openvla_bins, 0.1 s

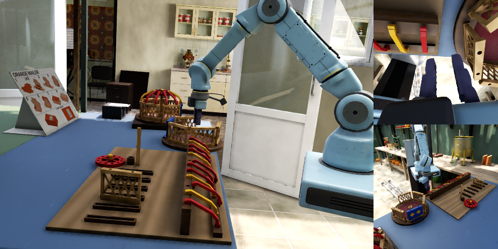R 43 -11 1262, -7 97 23, -26 -24 93, 22. Base. Camera 393, 7 -97 -21

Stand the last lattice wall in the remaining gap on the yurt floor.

120 132 108 127 132 130 77 128 128 128
